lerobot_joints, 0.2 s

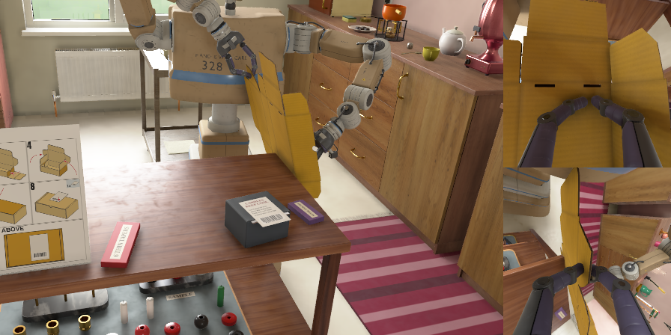R joints 148 18 -108 126 -21 16 125, 266 50 1039, 6 63 -77, -11 77 62, 0, tips 0 -11 145, 0 2 146. L joints 97 46 -123 93 -11 21 -16, 490 163 808, 24 -74 -62, 95 31 0, 4, tips 0 14 145, 0 -7 143. Torso joints 391. Base. Camera 1860 -244 1497, -88 18 -44, 16 98 6
{"right_j1.pos": 147.5, "right_j2.pos": 17.5, "right_j3.pos": -108.3, "right_j4.pos": 126.4, "right_j5.pos": -20.9, "right_j6.pos": 15.6, "right_j7.pos": 125.2, "right_grip.pos": 0, "right_thumb_x.pos": 0.0, "right_thumb_y.pos": -11.4, "right_thumb_z.pos": 144.7, "right_index_x.pos": 0.0, "right_index_y.pos": 2.4, "right_index_z.pos": 145.5, "left_j1.pos": 97.1, "left_j2.pos": 46.3, "left_j3.pos": -122.8, "left_j4.pos": 92.5, "left_j5.pos": -11.1, "left_j6.pos": 21.0, "left_j7.pos": -16.1, "left_grip.pos": 3, "left_thumb_x.pos": 0.0, "left_thumb_y.pos": 14.3, "left_thumb_z.pos": 145.1, "left_index_x.pos": 0.0, "left_index_y.pos": -6.6, "left_index_z.pos": 142.9, "t1.pos": 391.4, "forward.pos": 0.0, "left.pos": 0.0, "turn_left.pos": 0.0}

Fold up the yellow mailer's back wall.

{"right_j1.pos": 142.1, "right_j2.pos": 29.1, "right_j3.pos": -112.5, "right_j4.pos": 134.3, "right_j5.pos": -17.3, "right_j6.pos": 9.4, "right_j7.pos": 117.2, "right_grip.pos": 0, "right_thumb_x.pos": 0.0, "right_thumb_y.pos": 7.1, "right_thumb_z.pos": 135.1, "right_index_x.pos": 0.0, "right_index_y.pos": -25.6, "right_index_z.pos": 126.6, "left_j1.pos": 96.9, "left_j2.pos": 45.7, "left_j3.pos": -122.6, "left_j4.pos": 92.5, "left_j5.pos": -10.9, "left_j6.pos": 20.9, "left_j7.pos": -15.9, "left_grip.pos": 9, "left_thumb_x.pos": 0.0, "left_thumb_y.pos": 14.8, "left_thumb_z.pos": 145.5, "left_index_x.pos": 0.0, "left_index_y.pos": -13.6, "left_index_z.pos": 146.1, "t1.pos": 391.4, "forward.pos": 0.1, "left.pos": 0.0, "turn_left.pos": 0.0}
